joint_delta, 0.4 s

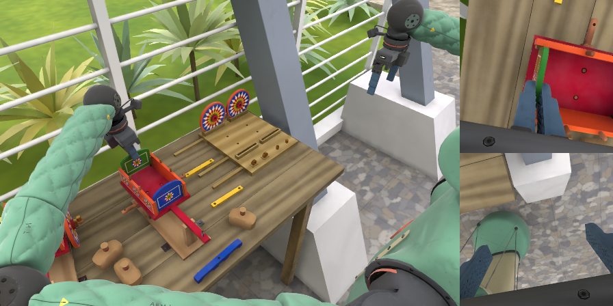R joints 128 86 -96 134 -66 111 -128, 450 -439 302, 0 0 -100, 0 -100 0, 110. L joints 103 49 -97 95 -74 83 -44, 829 246 171, 0 -20 -98, -100 0 0, 4. Torso joints 553. Base. Camera 103 526 833, 54 -50 -67, -68 -73 0

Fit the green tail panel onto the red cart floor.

R500501500500500500500500 L487501497503490489500496 B500500500
